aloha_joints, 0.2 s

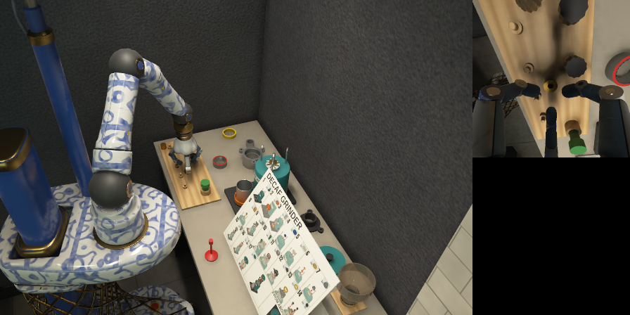R joints -83 43 -21 112 28 30 65, 239 388 843, 1 0 -100, 92 -39 1, 38, tips 0 -27 133, 23 13 132, -23 14 132. Torso joints 576. Base. Camera 330 -799 1957, 6 74 -67, 100 -6 2
[-1.445, 0.751, -0.369, 1.959, 0.496, 0.517, 1.128, 0.27, 0.000, -0.027, 0.133, 0.023, 0.013, 0.132, -0.023, 0.014, 0.132, 0.576, 0.000, 0.000, 0.000]

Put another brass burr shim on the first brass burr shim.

[-1.439, 0.763, -0.360, 1.959, 0.501, 0.505, 1.123, 0.26, 0.000, -0.027, 0.133, 0.023, 0.013, 0.132, -0.023, 0.013, 0.132, 0.575, 0.000, 0.000, 0.000]
